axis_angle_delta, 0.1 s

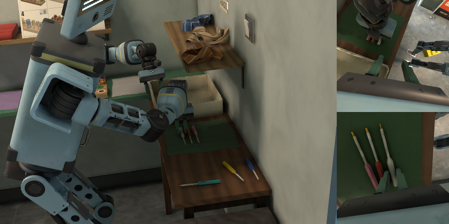R 466 108 15, 1 0 -100, -100 -1 -1, 20. L 377 209 152, 9 -48 -87, -99 -17 -1, 51. Base. Camera 254 -1623 994, 8 89 -45, 99 -13 -8

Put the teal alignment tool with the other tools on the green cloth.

right gripper: 2.9
base: 0.0 0.0 0.0
